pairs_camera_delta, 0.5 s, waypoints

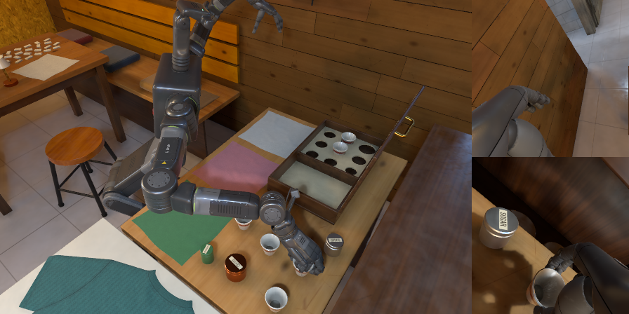R 195 307 929, 2 75 67, 83 36 -43, 48, tips 15 16 124, 24 78 125, 7 78 125, -10 40 60, -22 41 54. L 143 -579 1464, 2 75 67, -100 5 -3, 96, tips 15 12 123, 21 -106 124, 4 -106 125, -13 -107 122, -28 -104 102. Base. Camera 899, -2 -75 -67

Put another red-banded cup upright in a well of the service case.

R: position x=-1 y=-43 z=-37 grip=-15 thumb thumb_x=+1 thumb_y=+6 thumb_z=-1 index index_x=-1 index_y=-4 index_z=-1 middle middle_x=+0 middle_y=-1 middle_z=+0 ring ring_x=+0 ring_y=+0 ring_z=+0 little little_x=+0 little_y=+0 little_z=+0 | L: position x=+0 y=+0 z=+0 rotation rx=-0.1 ry=+0.0 rz=+0.0 | base forward=+0 left=+0 turn_left=+0.0
